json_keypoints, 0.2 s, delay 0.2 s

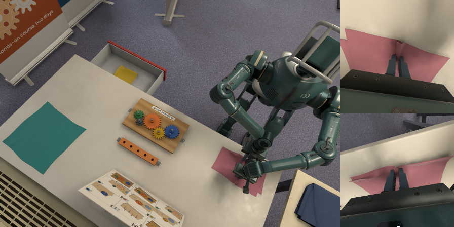R 458 -11 816, 28 0 -96, 1 100 0, 11. L 555 -10 815, -2 -2 -100, 0 -100 2, 9. Base. Camera 934 -277 1955, -40 -17 -90, -51 86 6
{"right": {"points": [424.3, -11.3, 931.5, 457.6, -26.5, 816.2, 457.9, 4.2, 816.3]}, "left": {"points": [556.6, -7.3, 934.6, 554.6, -24.1, 814.9, 554.5, 5.0, 814.3]}, "base": [0.0, 0.0, 0.000]}

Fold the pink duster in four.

{"right": {"points": [425.7, -4.6, 933.9, 457.8, -26.1, 818.6, 458.2, 12.9, 818.1]}, "left": {"points": [557.0, 0.2, 936.5, 554.5, -23.9, 817.3, 554.4, 15.3, 815.9]}, "base": [0.0, -0.2, 0.000]}
